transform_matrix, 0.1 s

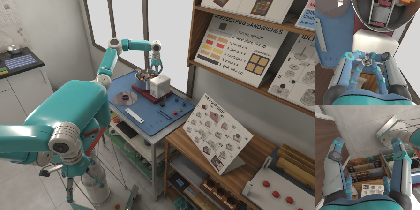R 314 -366 396, 0 0 -100, 0 100 0, 126, tips 0 -73 123, 72 0 123, 0 72 123, -72 0 123. L 291 667 246, 1 -1 -100, -39 92 -1, 17, tips 0 14 123, 15 0 123, 0 -17 123, -15 0 123. Base. Camera 667 -666 1035, -21 75 -63, 96 27 0
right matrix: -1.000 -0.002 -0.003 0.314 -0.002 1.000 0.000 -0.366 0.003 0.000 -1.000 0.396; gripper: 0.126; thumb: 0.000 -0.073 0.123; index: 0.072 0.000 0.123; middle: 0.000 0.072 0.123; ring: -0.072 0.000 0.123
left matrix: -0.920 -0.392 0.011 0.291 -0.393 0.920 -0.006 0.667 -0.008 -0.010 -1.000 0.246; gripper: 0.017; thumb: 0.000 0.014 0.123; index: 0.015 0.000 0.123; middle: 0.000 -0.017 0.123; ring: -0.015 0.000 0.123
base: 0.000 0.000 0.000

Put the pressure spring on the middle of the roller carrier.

right matrix: -1.000 -0.002 -0.002 0.314 -0.002 1.000 0.000 -0.366 0.002 0.000 -1.000 0.396
left matrix: -0.942 -0.336 0.010 0.244 -0.336 0.942 -0.006 0.710 -0.008 -0.009 -1.000 0.258; gripper: 0.002; thumb: 0.000 -0.003 0.113; index: -0.008 0.000 0.108; middle: 0.000 0.007 0.109; ring: 0.008 0.000 0.109
